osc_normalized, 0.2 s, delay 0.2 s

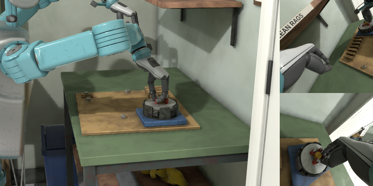R 548 -311 94, 0 0 -100, 36 -93 0, 7, tips 15 35 124, 24 56 126, 6 57 125. L 641 114 235, 13 -12 -98, -73 66 -18, 1, tips 16 -35 124, 16 -59 125, 7 -43 74. Base. Camera -153 -1614 561, 42 86 -29, 90 -44 1

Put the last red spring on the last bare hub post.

[0.000, 0.000, 0.000, 0.000, 0.000, 0.000, 0.81, 0.000, -0.009, 0.000, 0.001, 0.018, 0.002, 0.000, 0.016, 0.003, 0.000, 0.000, 0.000, 0.000, 0.000, 0.000, 0.97, 0.000, 0.000, 0.000, 0.000, 0.000, 0.000, 0.000, 0.000, 0.000, 0.000, 0.000, 0.000]
